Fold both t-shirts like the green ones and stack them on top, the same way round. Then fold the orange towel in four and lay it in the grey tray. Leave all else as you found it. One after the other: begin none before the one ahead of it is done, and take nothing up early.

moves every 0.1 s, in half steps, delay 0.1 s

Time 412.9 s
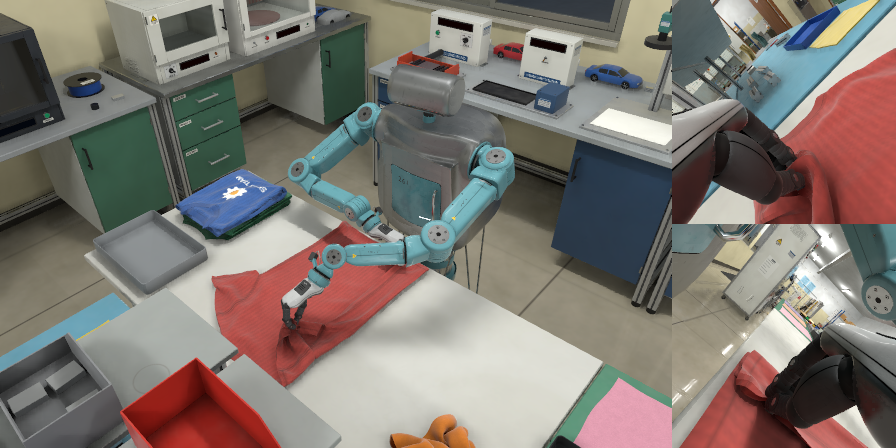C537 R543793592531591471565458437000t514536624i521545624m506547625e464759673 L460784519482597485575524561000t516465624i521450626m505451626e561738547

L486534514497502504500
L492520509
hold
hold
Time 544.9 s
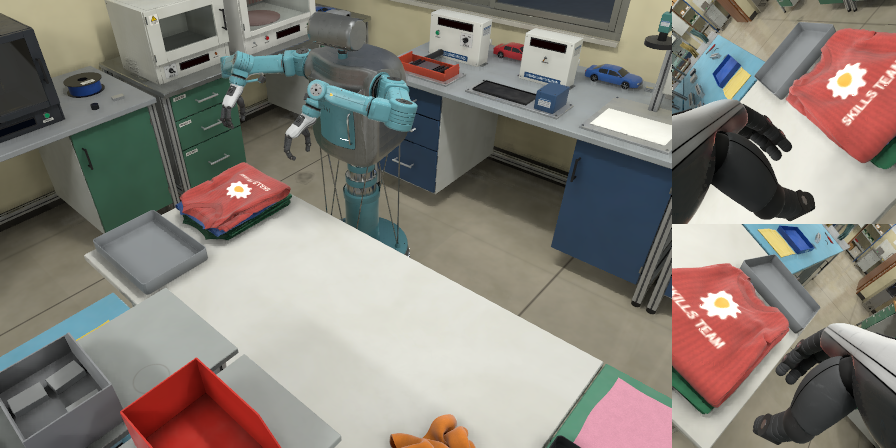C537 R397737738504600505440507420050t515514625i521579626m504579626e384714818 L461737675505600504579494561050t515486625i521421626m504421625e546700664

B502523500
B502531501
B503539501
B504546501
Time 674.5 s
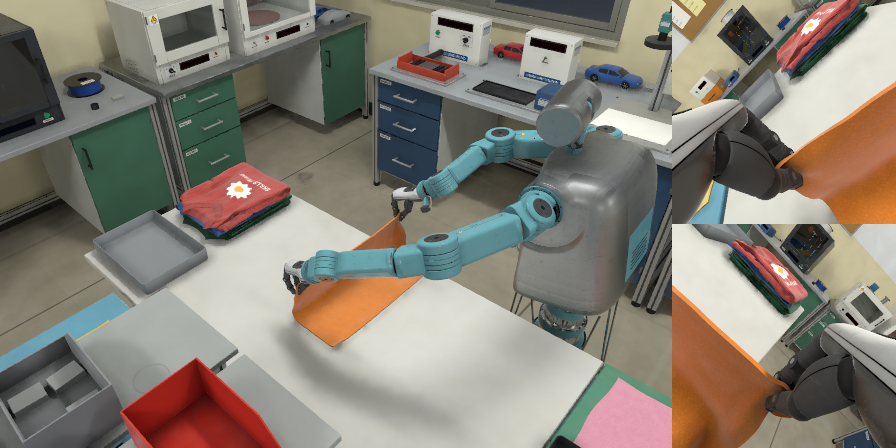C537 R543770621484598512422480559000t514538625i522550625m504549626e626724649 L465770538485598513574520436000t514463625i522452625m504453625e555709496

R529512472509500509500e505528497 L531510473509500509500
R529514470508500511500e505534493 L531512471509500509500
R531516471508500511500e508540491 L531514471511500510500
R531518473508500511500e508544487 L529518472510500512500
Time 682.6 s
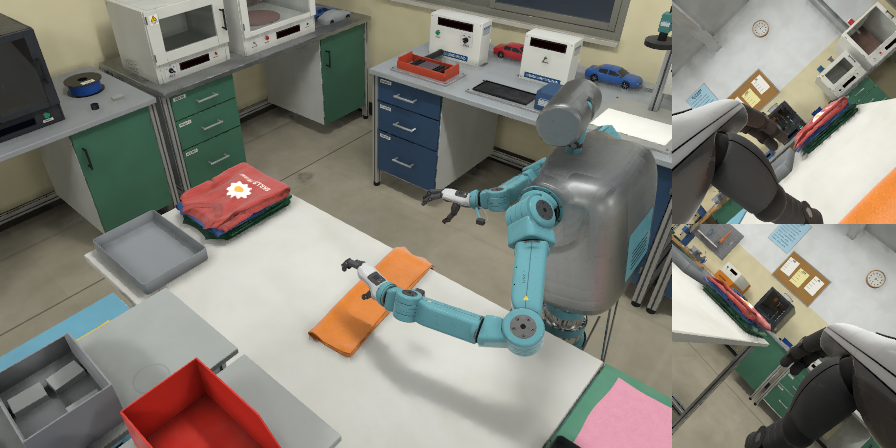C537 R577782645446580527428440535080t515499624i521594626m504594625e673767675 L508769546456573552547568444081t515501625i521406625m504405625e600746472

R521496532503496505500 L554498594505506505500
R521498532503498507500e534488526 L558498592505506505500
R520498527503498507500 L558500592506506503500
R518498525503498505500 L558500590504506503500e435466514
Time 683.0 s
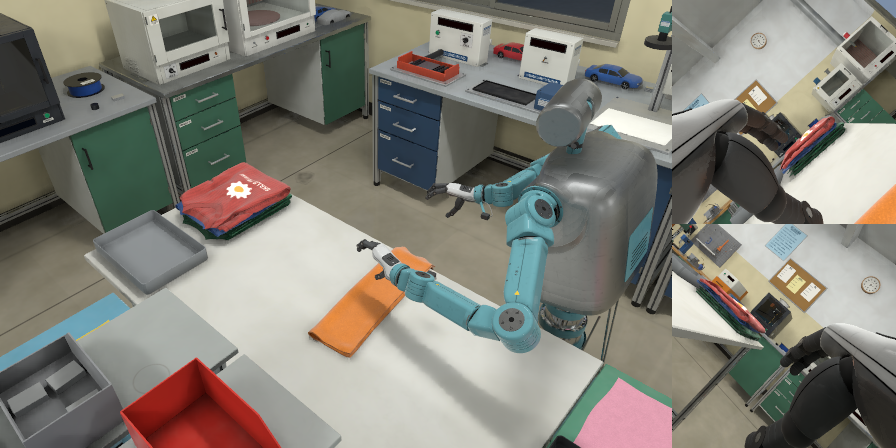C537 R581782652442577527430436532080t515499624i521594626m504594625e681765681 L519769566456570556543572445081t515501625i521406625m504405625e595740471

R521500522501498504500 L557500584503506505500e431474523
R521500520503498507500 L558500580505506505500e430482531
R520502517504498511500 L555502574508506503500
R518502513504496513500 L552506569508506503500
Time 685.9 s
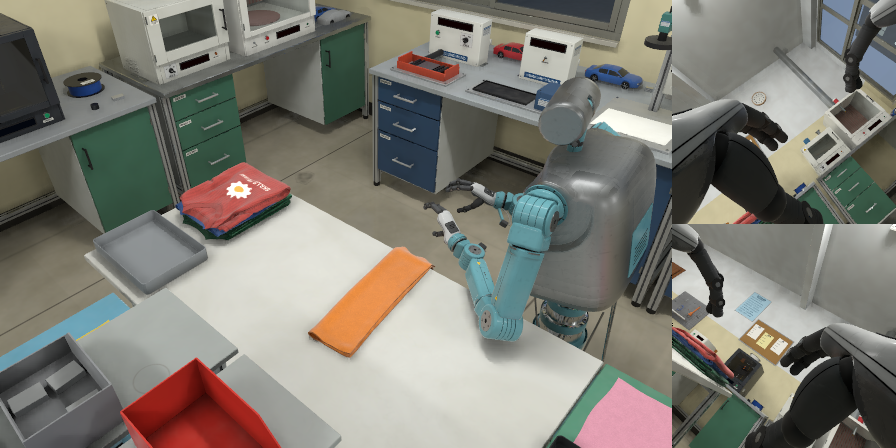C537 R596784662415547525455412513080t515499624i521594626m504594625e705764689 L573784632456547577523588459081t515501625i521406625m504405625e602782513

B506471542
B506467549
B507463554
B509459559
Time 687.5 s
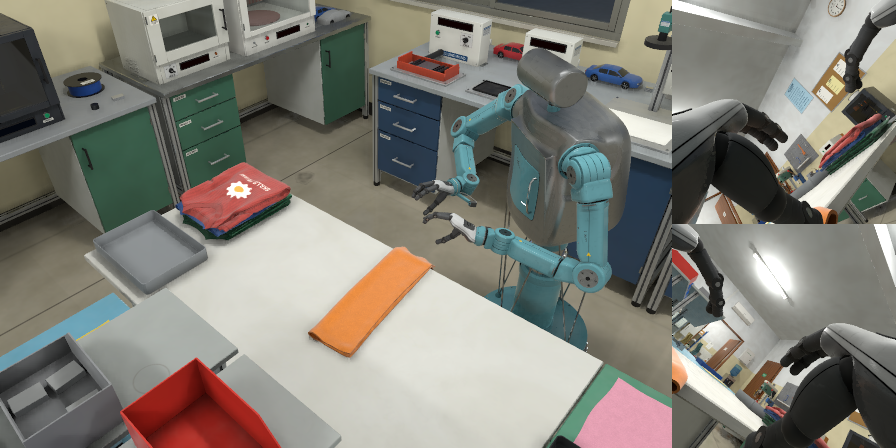C537 R565784656424547454460412475080t515499624i521594626m504594625e621764753 L572784618414547519546588489081t515501625i521406625m504405625e679782558

B513447579
B512448576
L500500500 B511450573
B511452570
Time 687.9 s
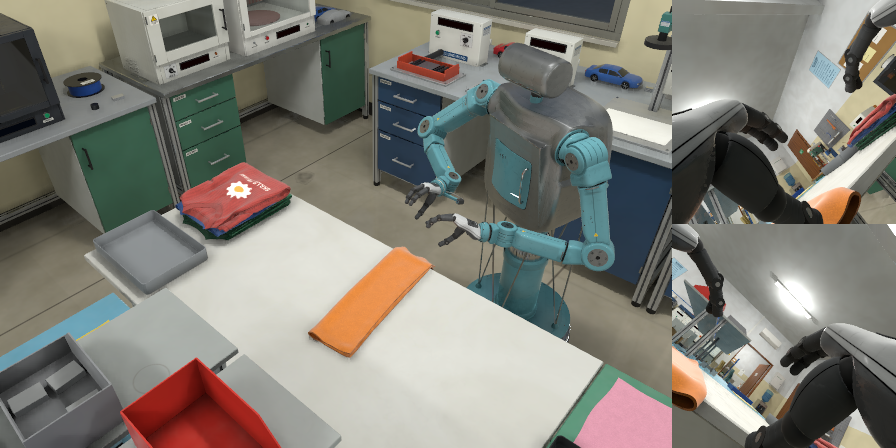C537 R558784649438547438467412466080t515499624i521594626m504594625e588764757 L573784614412547498547588501081t515501625i521406625m504405625e692782581

B510455566
B509458561
B508462556
B507465551
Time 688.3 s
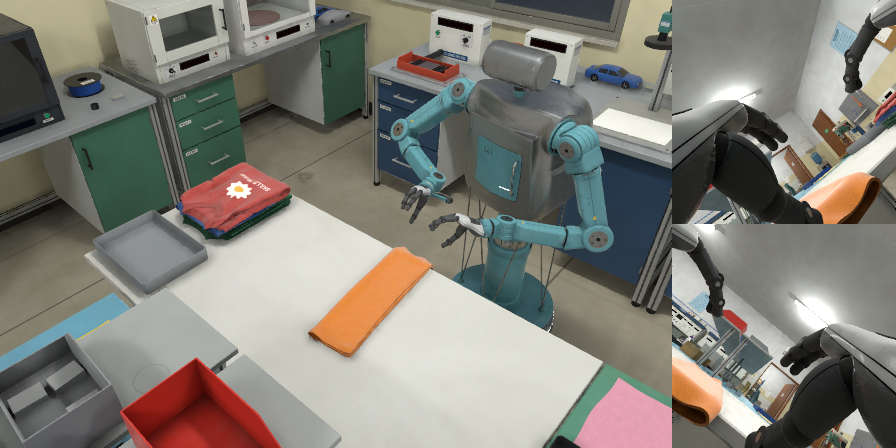C537 R554784642451547426475412461080t515499624i521594626m504594625e561764754 L576784611414547481546588510081t515501625i521406625m504405625e699782604

B506469545
B505473539
B504478533
B503482527
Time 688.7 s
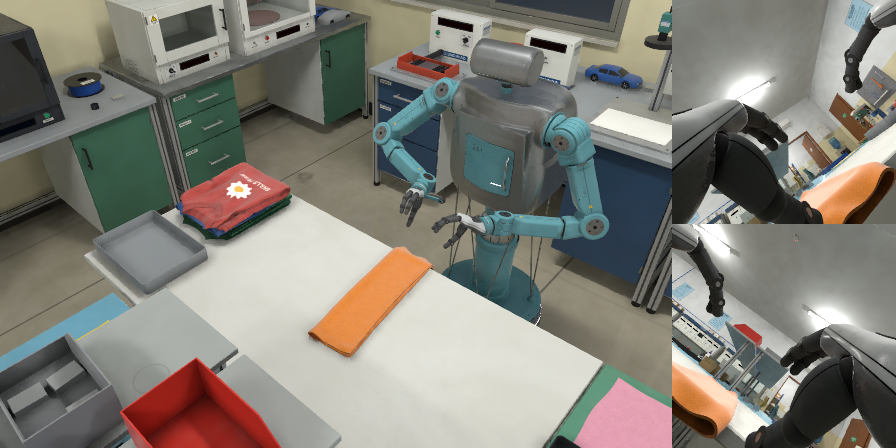C537 R552784638461547421480412458080t515499624i521594626m504594625e543764749 L577784610417547469545588516081t515501625i521406625m504405625e700782619

B503487520
B502492512
B501496505
hold
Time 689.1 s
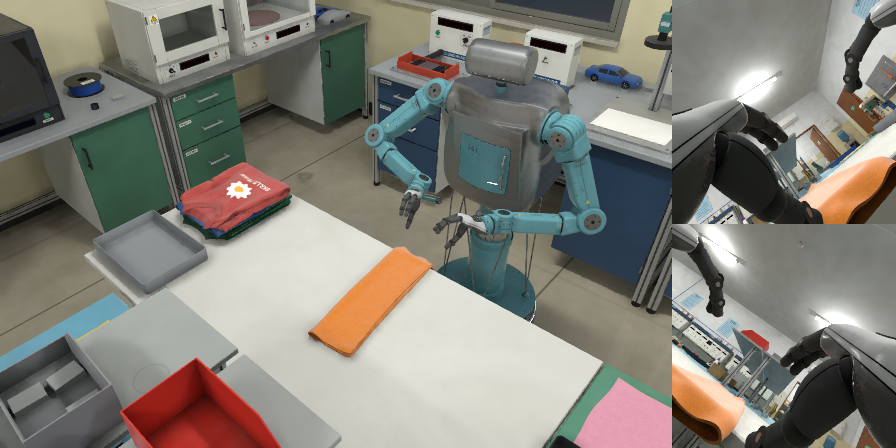C537 R551784635466547419482412456080t515499624i521594626m504594625e535764746 L578784609419547465544588519081t515501625i521406625m504405625e700782626

hold
hold
R510504489496500501500 L498506502499500504500
R518510479493500503500 L495512503497500508500
R523516471491500505500 L495520503496500510500
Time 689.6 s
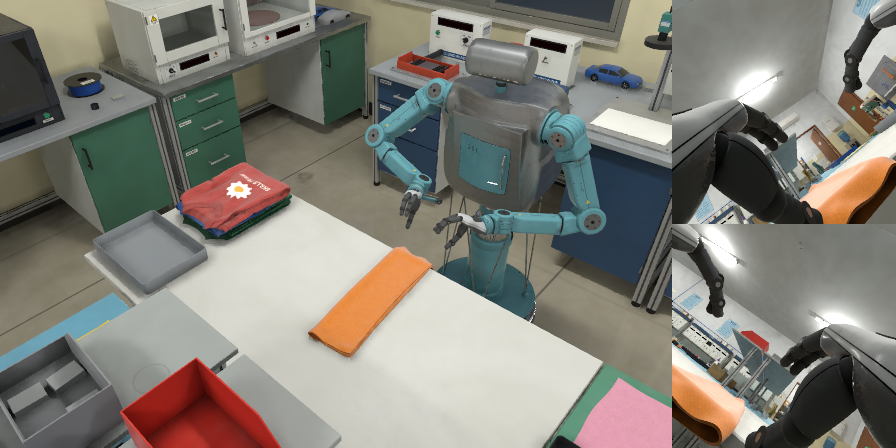C537 R552784635466546418483411458080t515499624i521594626m504594625e535765745 L578784609419546465543589518081t515501625i521406625m504405625e700782627

R525518468489502504500 L493524503496502512500e489500490
R525522470487502504500 L492526501494502513500
R521524471485500506500 L492528499494502513500
R516528476485500506500 L490532496494502515500
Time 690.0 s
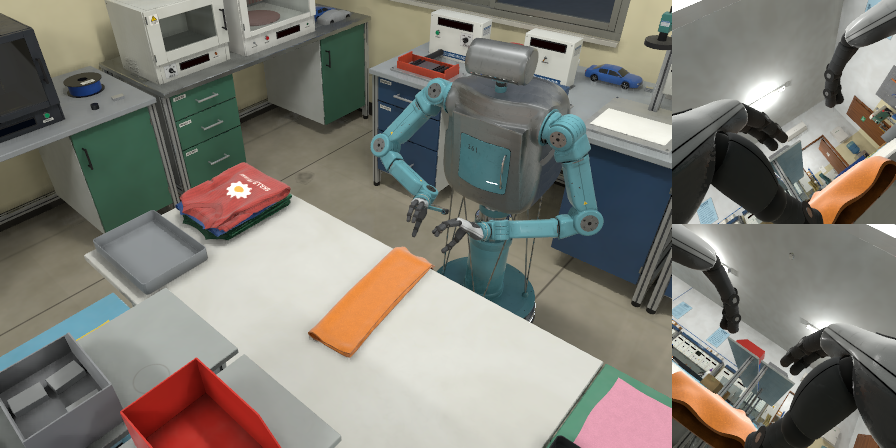C537 R557787628463538415485408465080t515499624i521594626m504594625e541771737 L576789610415538464535592515081t515501625i521406625m504405625e697782625

R511532483485502506500 L491536494494500515500
R502538488483502507500 L489542490493500519500
R491540491480500509500 L490546488493500521500
R483538489478500511500 L488542484491500521500
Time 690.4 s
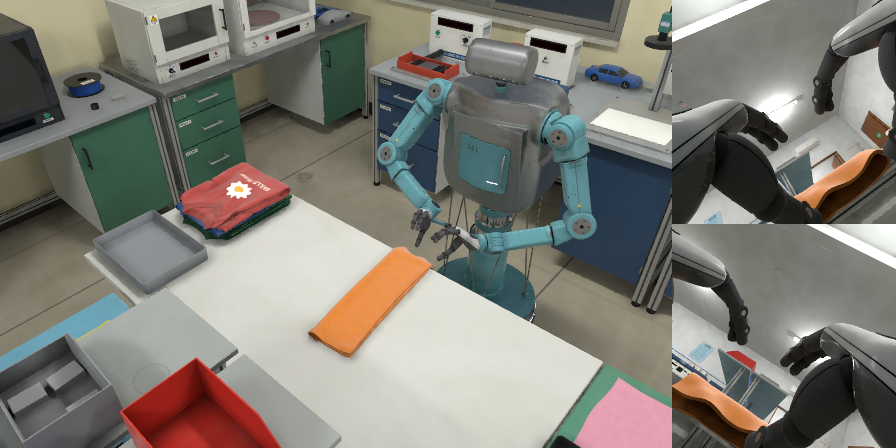C537 R559794624461525411490403477080t515499624i521594626m504594625e547776730 L574796608411525462523597510081t515501625i521406625m504405625e690783621

R480532487478500511500 L485534481491500521500
R479520482483500507500 L483522479493502519500
R475512480487500506500 L481514477494500513500
R475506480489500504500 L479508476496498510500
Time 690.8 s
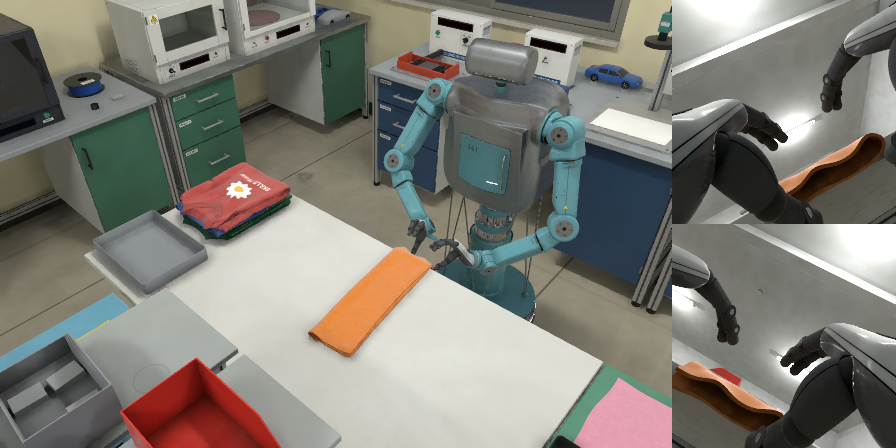C537 R555800621460508409497400492080t515499624i521594626m504594625e553779721 L571802604408508462507600503081t515501625i521406625m504405625e677784620

R479504482491500503500 L481504481497500508500
R487502490 L488502488
hold
R500500500
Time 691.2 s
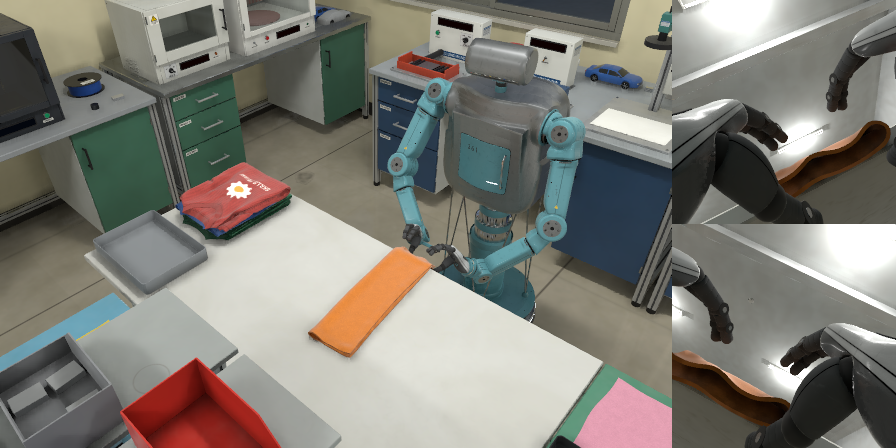C537 R551801617461502408499400499080t515499624i521594626m504594625e555779714 L568803600407502462502600500081t515501625i521406625m504405625e668784620

hold
hold
hold
R493500493498500502500 L495496495500498502500
R486498486495500503500 L490492488499498506500
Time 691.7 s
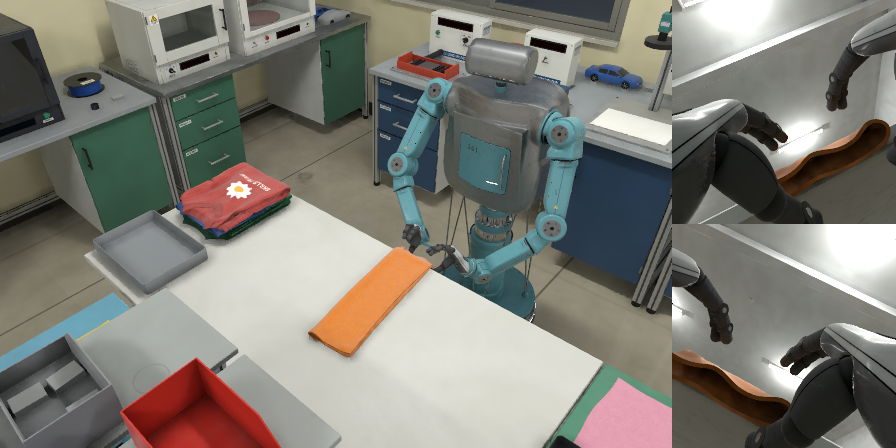C537 R551801617460502408499400498080t515499624i521594626m504594625e555779714 L568803600408502462502600500081t515501625i521406625m504405625e668784620

R482496483493500503500 L490490488499500508500
R484496487493502503500 L491490491497500508500
R491496492
L498498498
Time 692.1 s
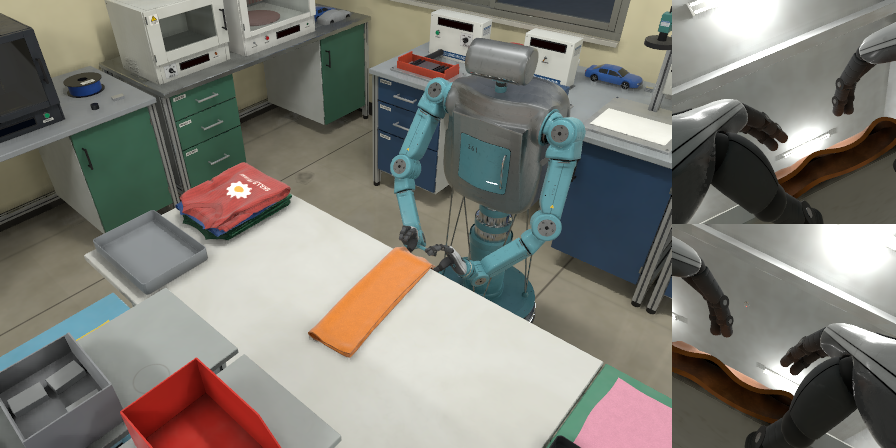C537 R547800614460497408501400503080t515499624i521594626m504594625e557778709 L566801598408497461497600499081t515501625i521406625m504405625e664783620

R500500500500500500500
hold
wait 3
R500496500t500507500i500495500m500494500 L500494500t500496500i500505500m500506500
R500494500500498500500t500512500i500489500m500489500 L498490498500502500500t500490500i500511500m500511500
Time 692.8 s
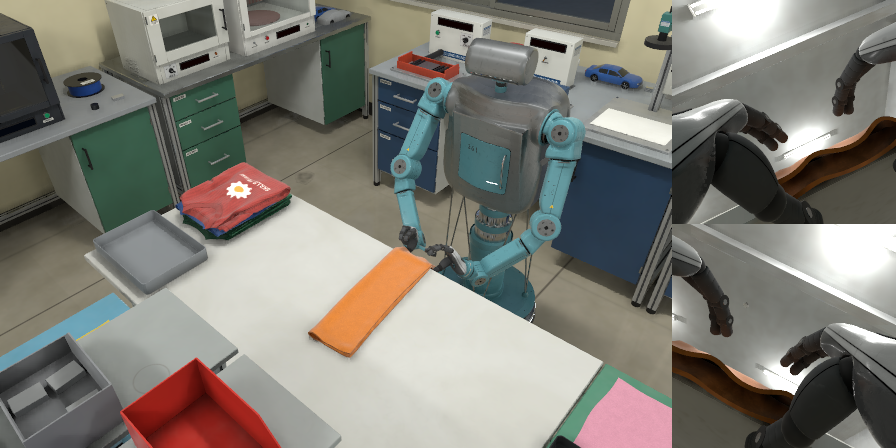C537 R547799614460497409501400503080t515499624i521594626m504594625e558778709 L566801598408497461497600499080t515501625i521406625m504405625e663783620

R500494502t500513500i500489500m500488500 L500490498t500489500i500512500m500512500
R502494502t500512500i500489500m500488500 L500490500t500490500i500512500m500512500
R504494503502500500500t500506500m500493500 L501490504500500498500t500490500i500511500m500511500
R505494505504500499500t500507500i500495500m500498500 L503492505501500496500t500491500i500505500m500505500
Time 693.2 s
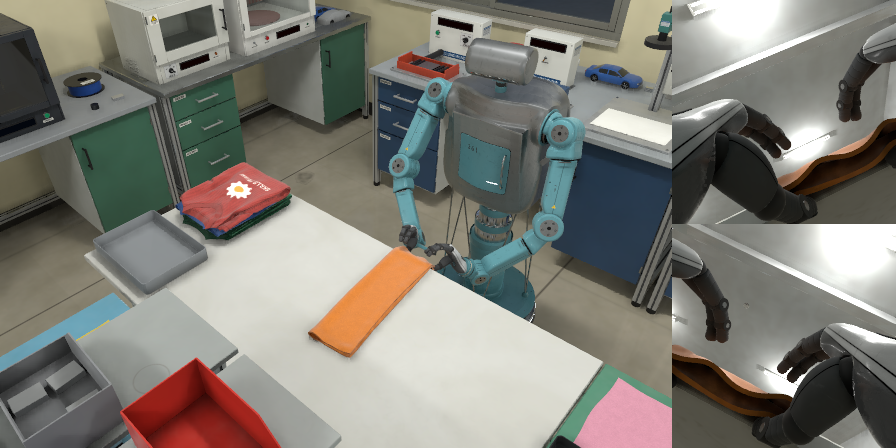C537 R547798614461497408501400503052t515513624i521581626m504580625e556778710 L565799598408497462497600499055t515490625i521420626m504419625e665783619

R507494505t500499500i500498500m500498500 L505492505501500496500t500497500i500501500
R505492505504500499500t500503500i500496500m500496500 L503490505503500496500t501495499i500506499m500503499
R503492505507500497500t500503500m500498500 L502490502503500494500t500500499i500502500m500502500
R504492503507500497500t501516497i500489498m500495499 L502490502503500492500t500496500i500503500
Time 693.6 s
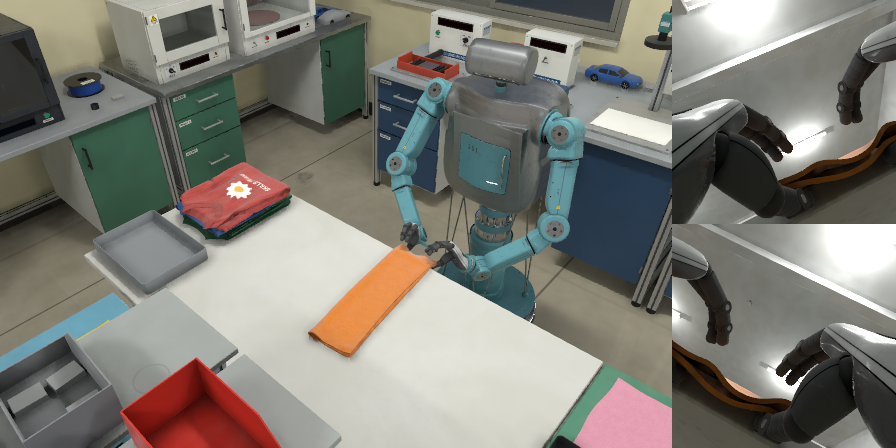C537 R549797615460501408500400499045t515516624i521577626m504576625e554777713 L566797599408500462500600500042t515483624i521426625m505425625e669783618

R504492501509500497500t500502500i500499500m500499500 L502490502503500492500t501485497i499509498m500505499
R502490500509500495500t500508499i500493499m500495499 L500490500503500492500t500497500i500502500m500501500
R498492500509500495500t499494502i500504501m500500501 L498490498504500490500t500502500i500497500
R498492498507500497500t499496501 L496492497504500490500m500498501
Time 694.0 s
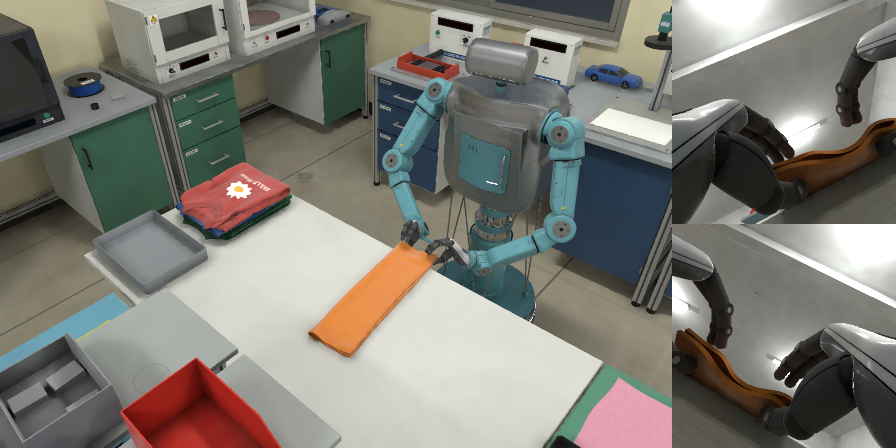C537 R549795616460507408497400493032t516524624i521570625m504573625e550777717 L566795599408507462506600503030t516475623i521431625m505428625e674783616

R498492498507500497500 L496494499503500494500
Rm500501500 L498496500501500496500
R500498500t500499500
hold
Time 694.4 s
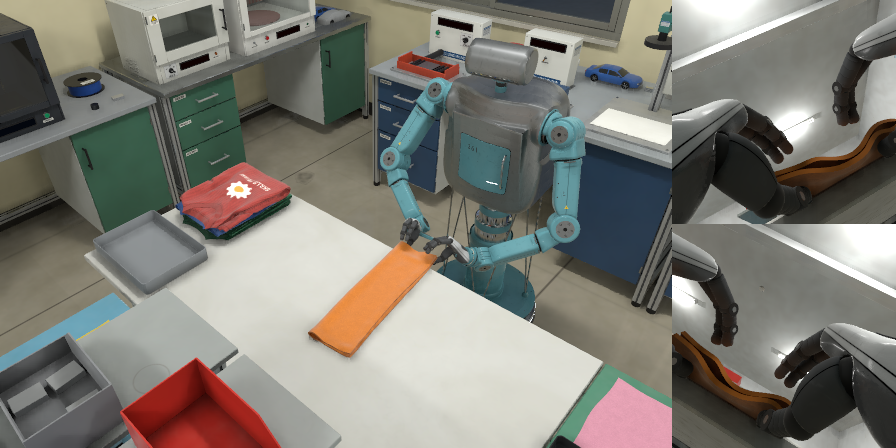C537 R549794615460512409496401489039t515520625i521574626m504574626e548776720 L566794599408512462511599504040t515481624i521425625m505426625e677782615

hold
hold
R498502498504500499500t500506500i500494500m500495500 L498500498502500498500t500495500i500504500m500505500
L496502497503500494500
R498502500505500497500i500494500m500495500 L498504500503500494500i500504500m500505500
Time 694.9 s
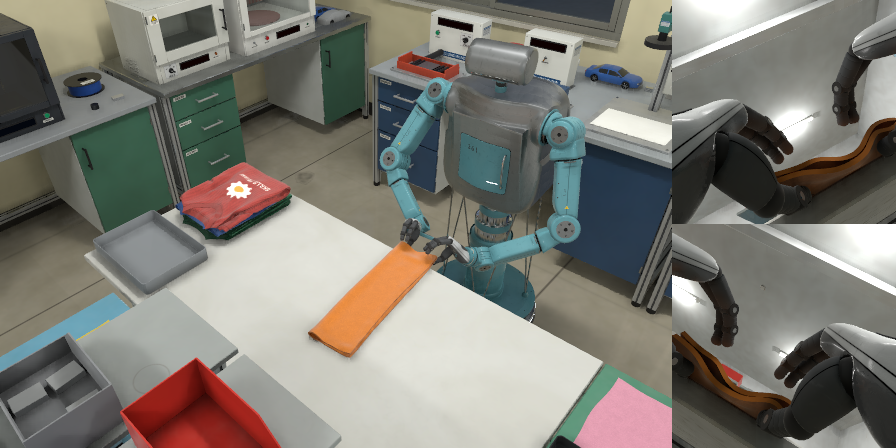C537 R549794615460513409495401488035t515522625i521572626m504572625e548776720 L565794598408513462512599505036t515479624i521427625m505428625e677782615

R500504500505500497500t500505500i500494500m500495500 L500504500503500496500t500496500i500504500m500505500
R500504500504500499500t500505500i500494500m500495500 L500504500501500496500i500504500m500505500
R500504500504500499500t500505500i500494500m500495500 L500502500501500496500t500497500i500504500m500505500
R500504500504500499500t500505500i500494500m500495500 L500502500503500496500t500497500i500504500m500505500
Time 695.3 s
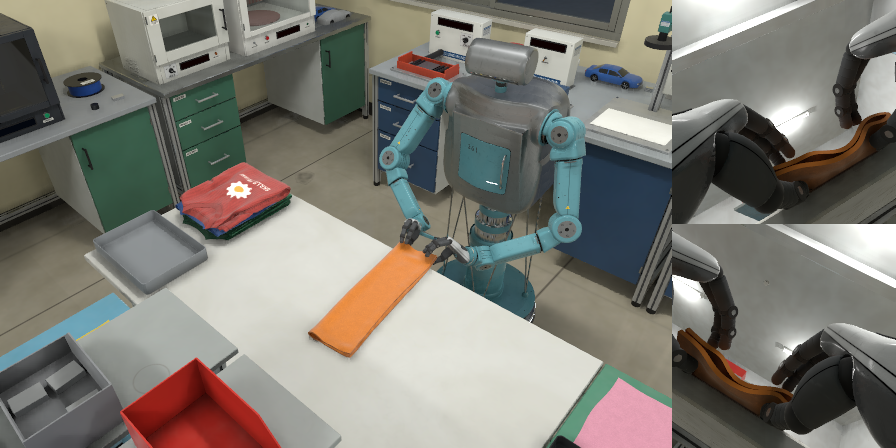C537 R549795615461517410493401485022t515528625i521564626m504566625e548775721 L565795598409517462515599506026t515475624i521432625m505435625e678782615

R500504500504500499500t500505500i500494500m500495500 L500504500503500494500t500497500i500504500m500505500
R500502500504500499500t500505500i500494500m500495500 Lt500496500i500504500m500505500
R500502502505500497500t500505500i500494500m500495500 L502504500501500496500i500504500m499505500
R500504502505500497500t500505500i500493500m500494500 L502504500503500496500t499496500i500504500m499505500
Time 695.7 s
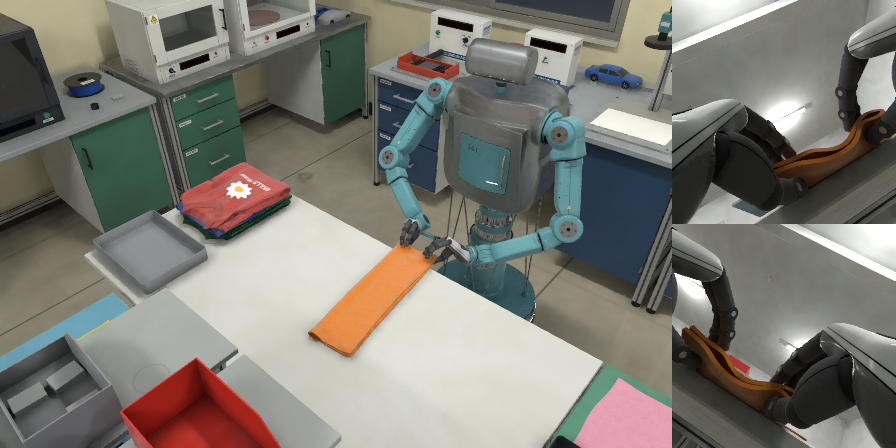C537 R549796615461520410492402482010t515534625i521557626m504560626e547775722 L565796598409520462518598508017t516471624i521437625m505440625e679782615

R500504500504500499500t500506500i500493500m500494500 L500502500503500494500t499496500i500504500m500505500
R500500498504500499500t500506499i500492498m500494499 Lt500496500i500504500m500506500
R500500500504500499500t500508499m500494500 L500500500501500496500t500496500i500504500m500506500
R500500500t500505499i500496499m500494500e492494499 Lt500496500i500505500m500506499
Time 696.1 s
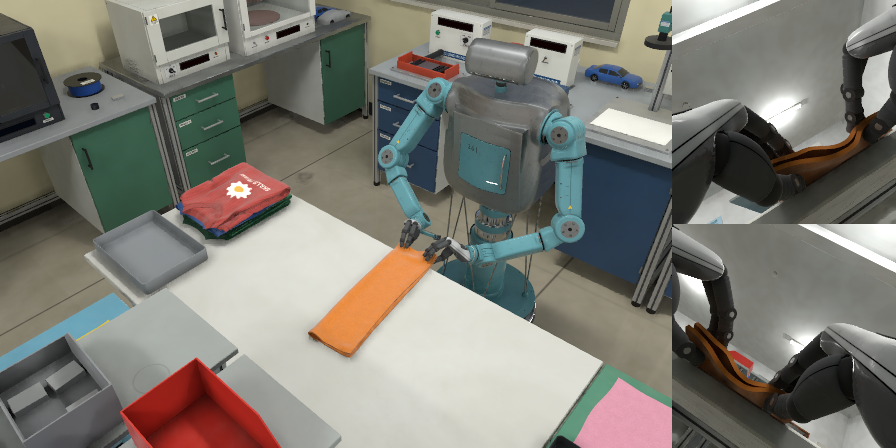C537 R549797615461524411491403478003t515535626i521552626m504554626e547775723 L565796598410523463522597509008t515467624i521441625m504447626e680782615

Rm500494499 Lt500495500i500505500m500506499
Rt501513497i499493498m500497498 Lt500494500i500505500
Rt502525492i498485494m500494496 Lt500497500i500506500
Rt504535485i497478490m501490494 Lt500498499i500507499
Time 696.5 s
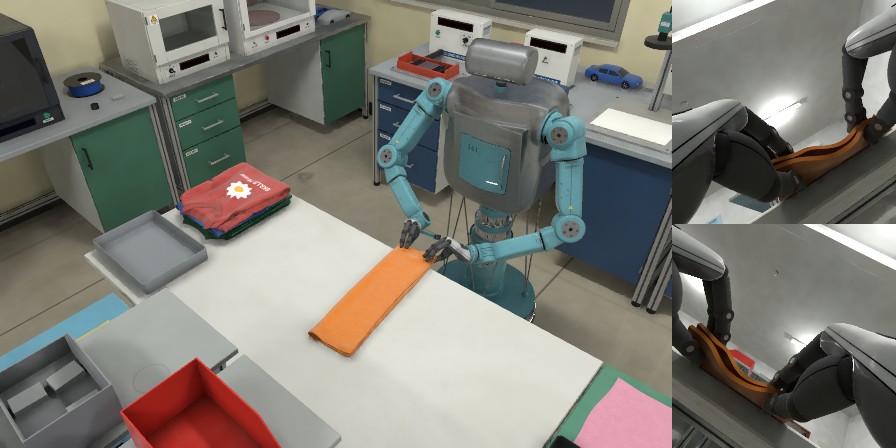C537 R549797615461524411491403478001t515535626i522551626m504552626e546774722 L565796598410524463522597510004t515466625i521445626m503449627e680782615

Rt504537482i496476488m501488493 Li500508498
Lt502483495i499509496m501507497
Lt503470490i498515493m501510495
Lt504462484i497520490m502513493
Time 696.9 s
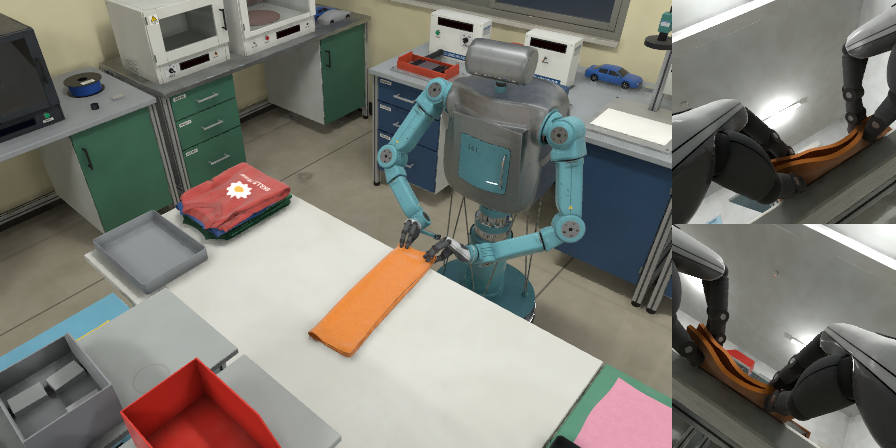C537 R549797615461524411491403478000t515537626i522550626m504551626e546774722 L565796598410524463522597509003t515467625i522449626m504450627e680782615

Ri496476488 Lm502514492
Rt504536483
hold
Lt505464484
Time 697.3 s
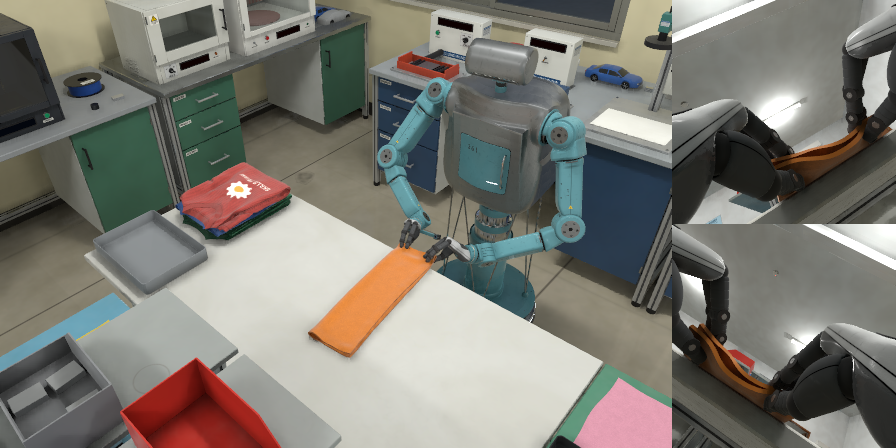C537 R549797615461524411491403478000t515537626i522550626m504551626e546774722 L565796598410524463522597509001t515465625i522449626m503449627e680782615

hold
hold
Li497521489
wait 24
R498488500505500495500 L498490498505500495500
R496474497510498489500 L498476498510498489500
R496464497512498488500 L498466498512498488500
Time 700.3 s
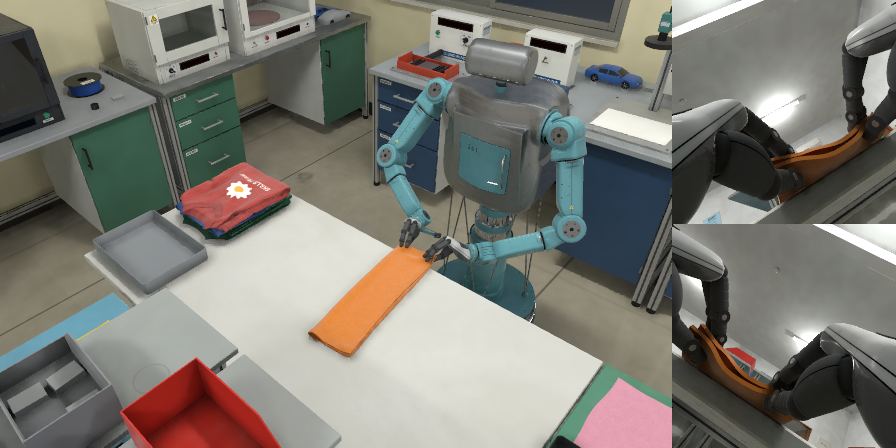C537 R548795615462528412488404475000t515537626i522550626m504551626e545774723 L565795598411527463525596512001t515465625i522448626m503449627e681782615

R497462495514498486500 L499462496514498486500
R495458493517498482500 L497460493517496482500
R493456493519496483500 L495458495519496481500e508520552
R493458493519496483500 L495458495519496483500e498514536
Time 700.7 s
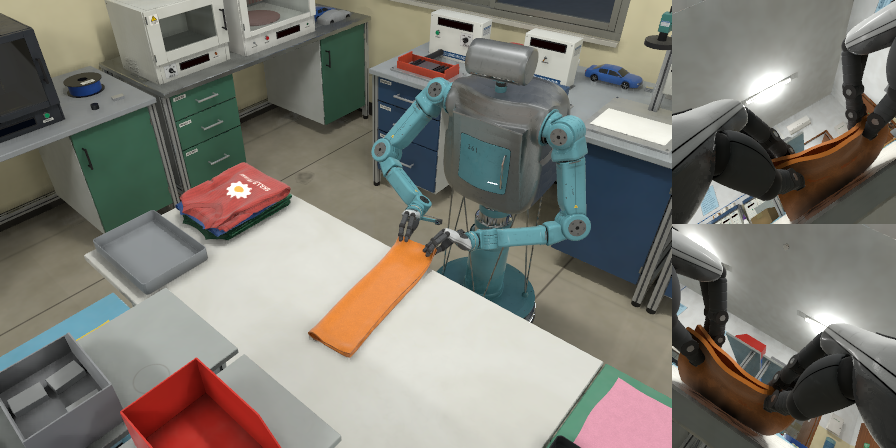C537 R548787614467542415478409464000t515537626i522550626m504551626e541771727 L565788597416542465535590524001t515465625i522449626m503449627e686783620

R491462492517496484500 L495458493516498486500e495498493
R489464490517496484500 L493462491516498486500e492482450
R488462486519496481500 L491462491521496481500e482468422
R486456484524496477500 L490460488524494476500
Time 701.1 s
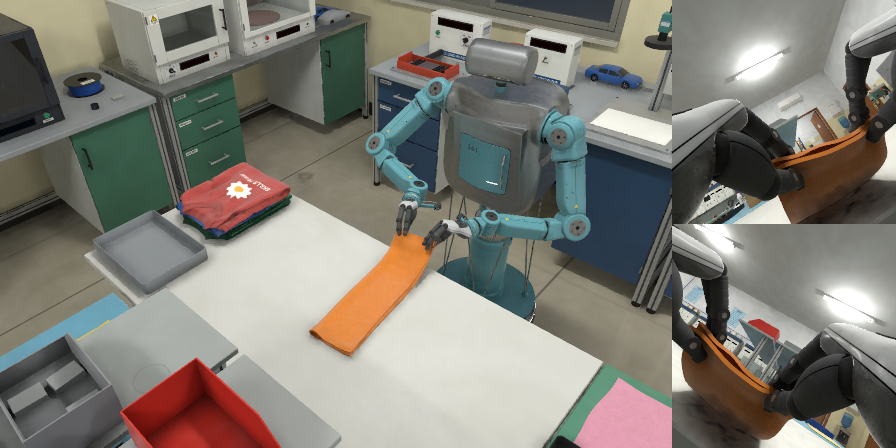C537 R546780612476556421469418452000t515537626i522550626m504551625e535766728 L564779596422555470544582536001t515465625i522449626m503449627e685783619

R485456481526494476500 L488460488526496474500
R485458481526494476500 L488460486526496476500
R483460481526496478500 L486462486526496476500
R483462479526496478500 L484464483526496478500
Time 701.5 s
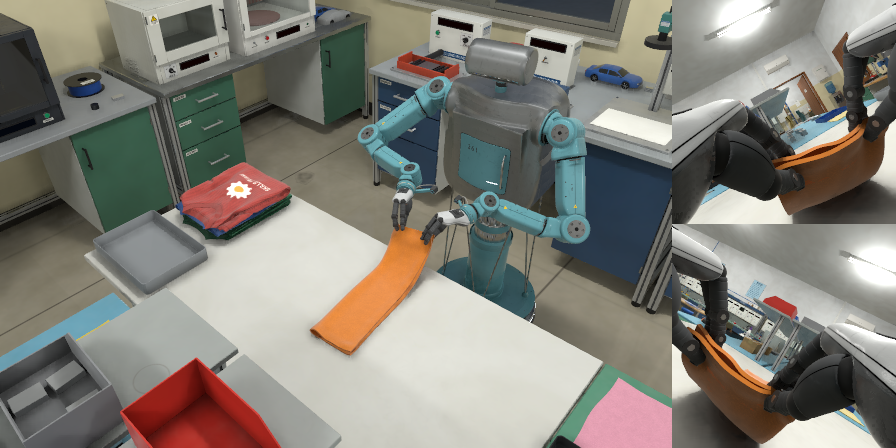C537 R543771609490573432458435437000t515537626i522550626m504550625e527755724 L562771593434572479555565552001t515465625i522449626m503450627e677775604

R483466479526494480500e469428467 L484464483526496480500
R483468479524494479500 L485468481523496481500
R483472479523496481500 L487472482521496481500
R485476481521496483500 L486476484521496483500
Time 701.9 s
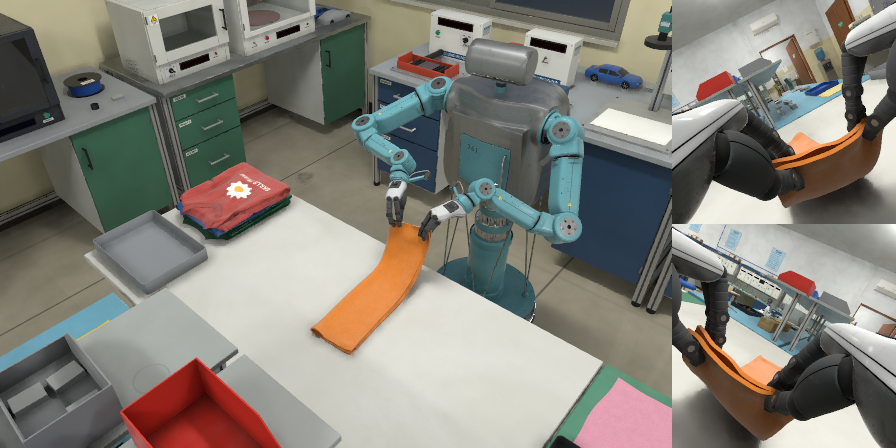C537 R540764605503584446453454425000t515537626i522550625m504550625e521741717 L559765590446584491562546563001t515466625i522449625m503450627e666768596

R484482483516498486500 L488478486518496487500e464468482
R488486486514498488500 L490484488514498490500
R495490491 L495490493
L498498498502500498500
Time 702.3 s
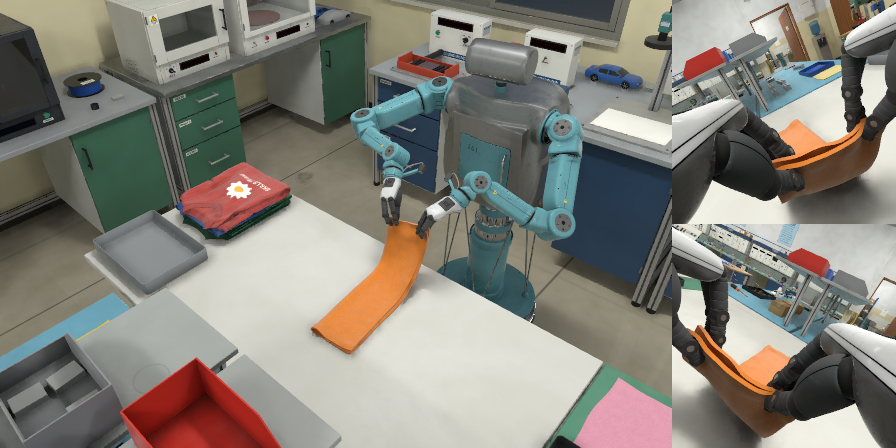C537 R538760602512589456450467420000t515537626i522550625m504550625e519732712 L557761587454589501564533569001t514466626i522449625m503450627e658762592

hold
hold
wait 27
B501500500
B507501500
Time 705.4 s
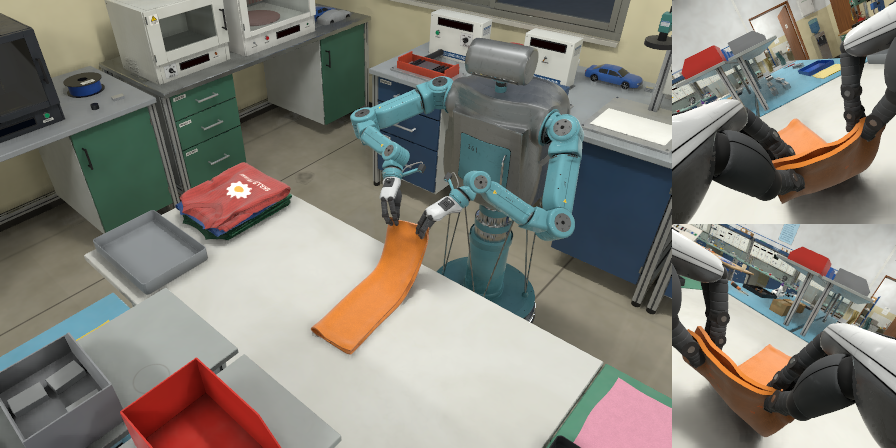C537 R538760601512589456450467419000t515537626i522550625m504550625e519731711 L557761587454589501564532569001t514466626i522449625m503450627e658762592

B518502500
B531503500
L497502495 B542505500
B551506500
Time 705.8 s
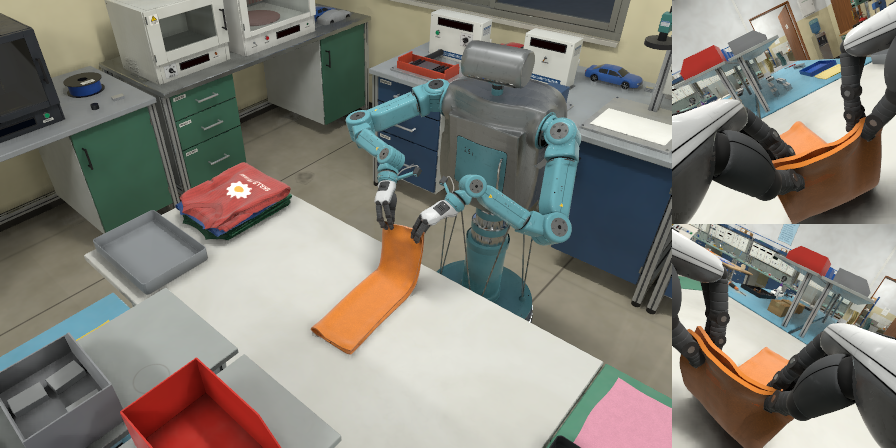C537 R532760594512589456450467420000t515537626i522550625m504550625e515731706 L551760580454589501564533569001t514466626i522449625m503450627e653762586

B557507500
B561507500
B563507500
B562507500
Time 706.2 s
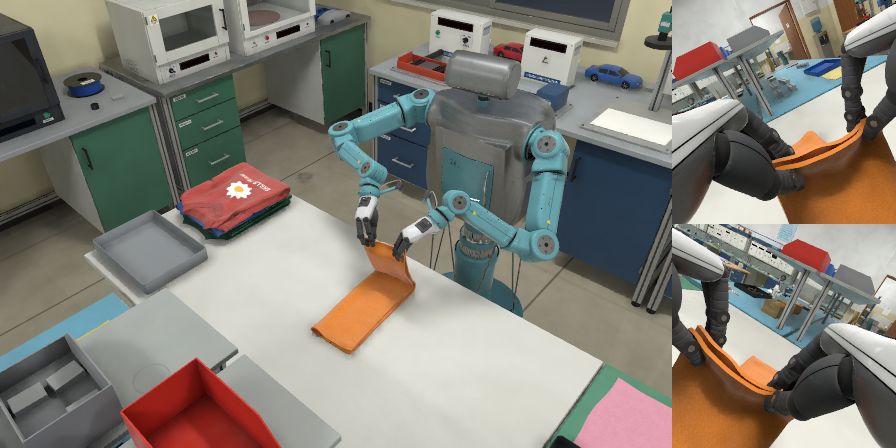C537 R516760574512589456450467419000t515537626i522550625m504550625e500731686 L535760559454589501564532569001t514466626i522449625m503450627e638761567

B558506500
B551506501
B543505501
B533504500
